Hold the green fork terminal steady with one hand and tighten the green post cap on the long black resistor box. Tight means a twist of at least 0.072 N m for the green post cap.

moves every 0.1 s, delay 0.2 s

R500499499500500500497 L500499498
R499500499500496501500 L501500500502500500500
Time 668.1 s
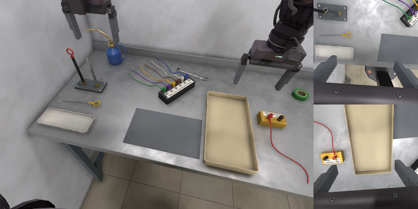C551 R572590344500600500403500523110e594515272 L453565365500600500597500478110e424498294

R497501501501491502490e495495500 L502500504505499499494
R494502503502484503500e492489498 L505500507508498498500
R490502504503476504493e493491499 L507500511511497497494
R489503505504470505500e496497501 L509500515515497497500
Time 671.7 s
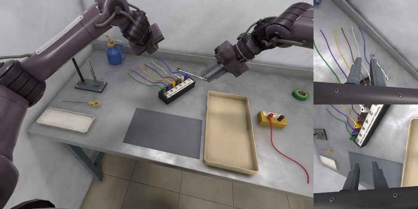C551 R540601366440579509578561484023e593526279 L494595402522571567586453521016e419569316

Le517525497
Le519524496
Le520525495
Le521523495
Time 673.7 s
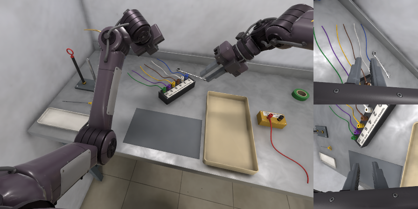C551 R538602367437577510577563502023e593527280 L494598401522578559585455528016e459603301

R488503507524475503500 L505519485478496500500
R487502506525476504500 L504519484478496500500
R488502506525477504500 L504518484478496500500
R488503507526478503500 L505517484478496501500
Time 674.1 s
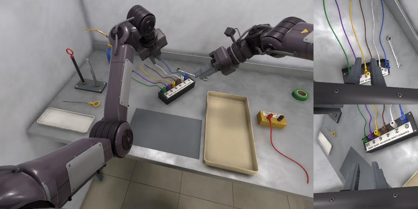C551 R533604370429570511564557552023e592531282 L497608395520593531582467547016e469597302

R488503507527478503500 L505516484479496501500
R488503507527479503500e496521507 L504516485480496501500
R489503506526481503500e496522508 L503513486481497501500
R490502506525482503500e493521509 L502510488484497501500
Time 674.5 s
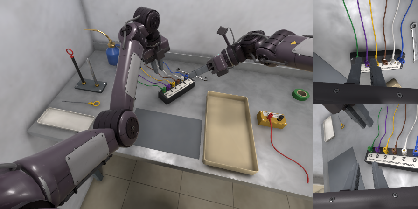C551 R528605374422562512538530588023e590537284 L499615388518598500579486560016e471589306

R491501504520485502500 L501508490489498501500
R493501502514489501500 L500506492492498501500
R496500500508494501500 L500502495495499501500
hold
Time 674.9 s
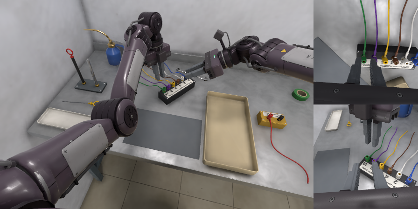C551 R524606376417555511515503599023e588543287 L500620384517597482577499564016e471584309

R499498498501500500500
hold
hold
hold
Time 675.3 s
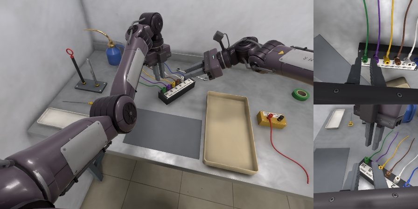C551 R524606376417555512514500599023e588543287 L500620384516597480577501564016e470583310

hold
R499499498 L499499497
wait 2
R495503499 L499508498
R489509500500499500500 L498517499
